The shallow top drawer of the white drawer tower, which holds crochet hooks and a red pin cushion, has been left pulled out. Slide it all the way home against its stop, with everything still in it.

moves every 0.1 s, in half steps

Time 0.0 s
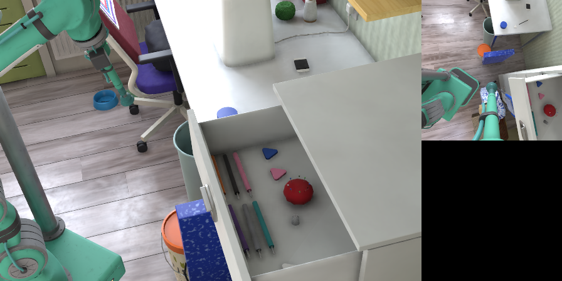C543 R435701507514596524596481522040e347674455

R501498498
R505504493
R513516484500502496500
R522528470497502492500
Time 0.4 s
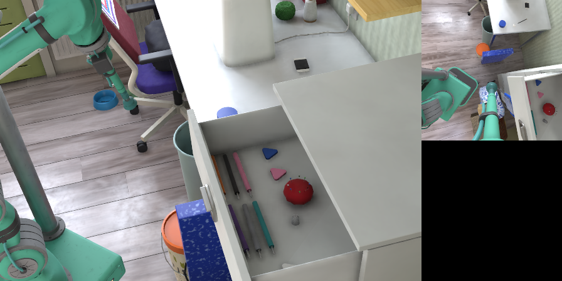C543 R437704505516596523595479521040e346674455

R532536457495502490500
R543544450496504488500
R547550445495506485500
R550554444493504484500
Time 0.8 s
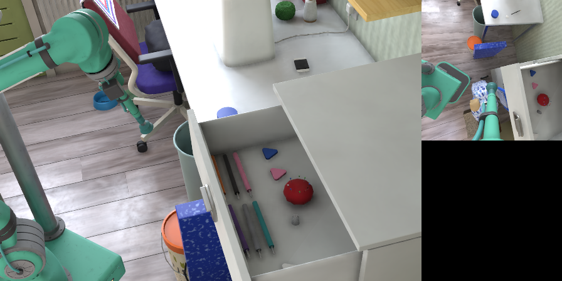C543 R447714494525595519594471520040e341675455

R552554443493504484500
R556554445493506484500
R558550445494506483500
R558548452493504484500
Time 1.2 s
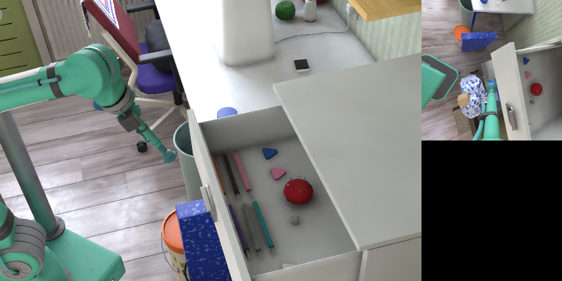C543 R459726482537592515590461518040e338676457

R557542458495504485500
R557532471496504488500
R552520484496504488500
R545512494495502490500
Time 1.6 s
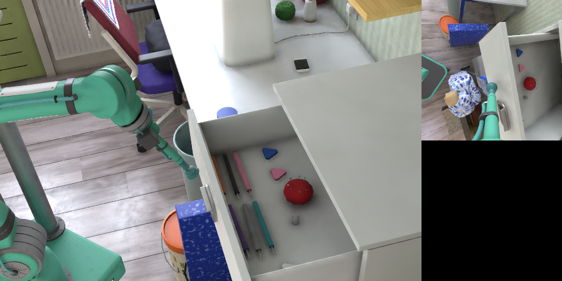C543 R471733477545589511587454517040e341675459

R538504502497502492500
R528498505498502495500
R524494505500500496500
R520494504
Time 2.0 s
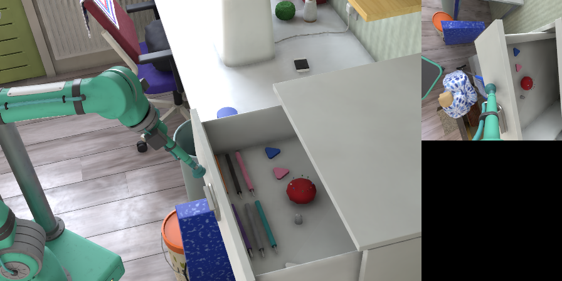C543 R476734478547588510586452517040e345675459

R514496501499500497500
hold
hold
R518496503
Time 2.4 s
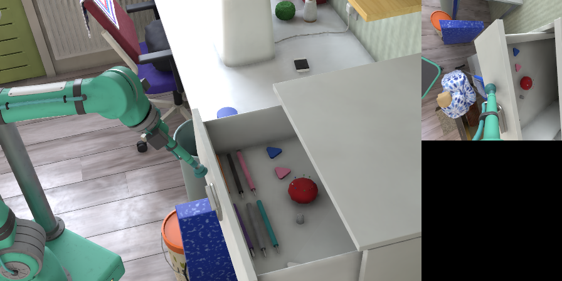C543 R477734478548587509585451517040e345675459

R530494505
R548494510501500498500
R560496513
R573496516501498498500
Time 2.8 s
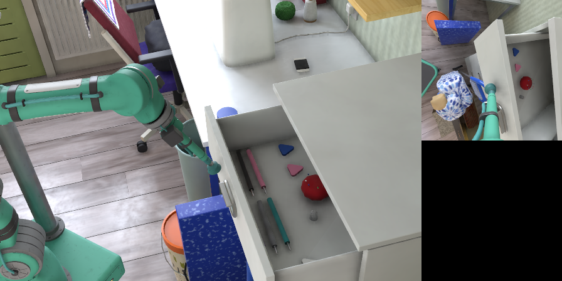C543 R486734481549587510585450517040e352674460

R583494518500498496500
R587494519
R585494518501500496500
R585494518502500494500
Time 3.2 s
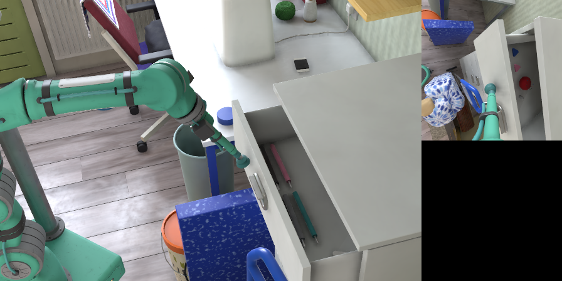C543 R503734485551586510584448517040e368674462

R583494518
R579494518500498496500
R571494515
R558492512501500496500
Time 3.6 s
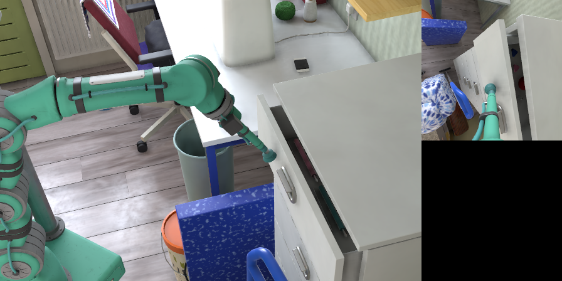C543 R517734488552585511583447517040e382676464

R548494510501500496500
R538494508
R532492506
R526492506
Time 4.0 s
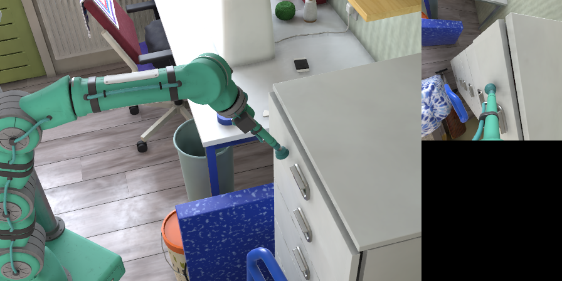C543 R524734490553584511582446517040e388678465

R520492504
R516494502
R514492501
R513492501501500498500
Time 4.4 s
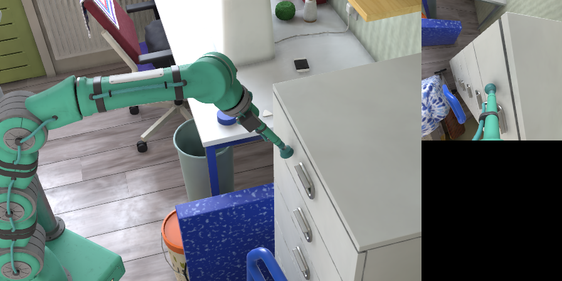C543 R526734490553584511582446517040e391678466

R512494503
R514492501
hold
R513488501
hold
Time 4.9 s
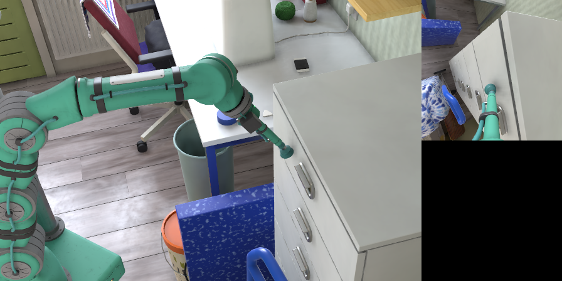C543 R526735490554584511582445516040e391678466

hold
R494488498
R471486491
R441484486499500504500
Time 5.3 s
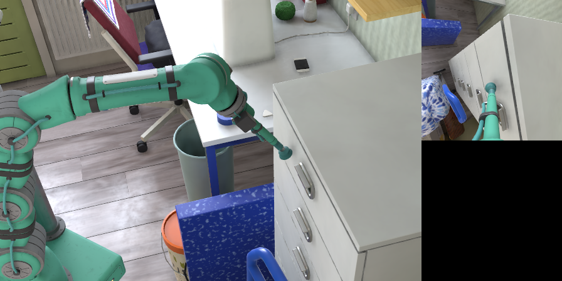C543 R522733489554583511582445517040e388677465

R419480481
R414466479499500504500
R418460479500500506500
R439464485
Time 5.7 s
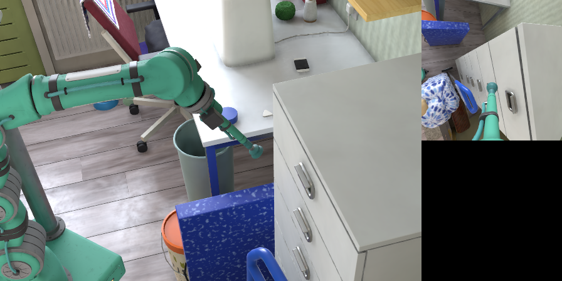C543 R505726485552585511583447517040e372674463

R461472489
R481484495
hold
R500498500499500502500
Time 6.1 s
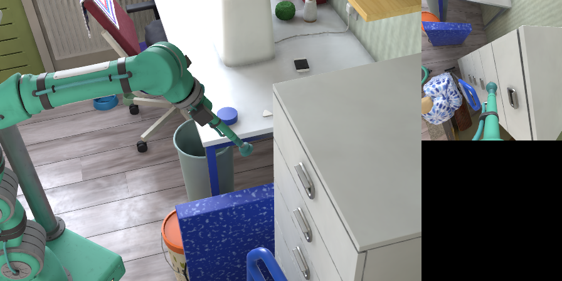C543 R501723484551585511583448517040e368674462

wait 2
R499498497
hold
R499498497
R497496497
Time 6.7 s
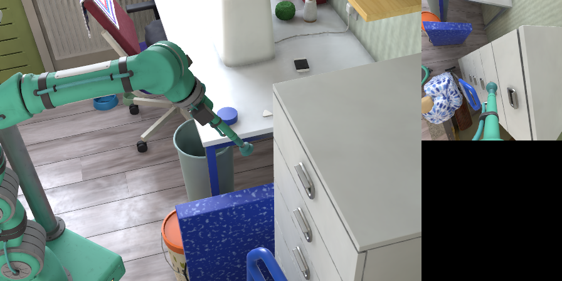C543 R501723484551585510584448517040e369674462

hold
R499498497
hold
hold
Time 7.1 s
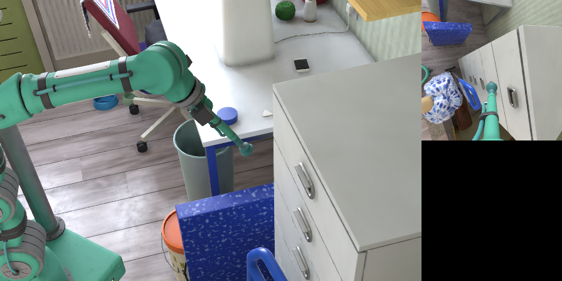C543 R501723484551585510584448517040e369674462

hold
hold
hold
hold
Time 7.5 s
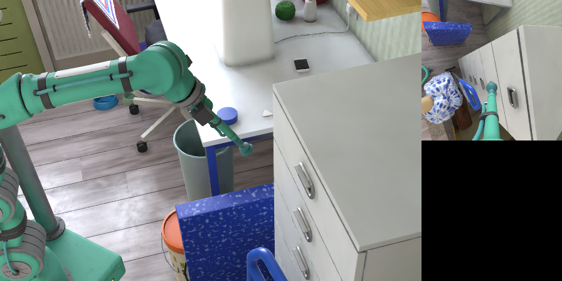C543 R501723484551585510584448517040e369674462

done
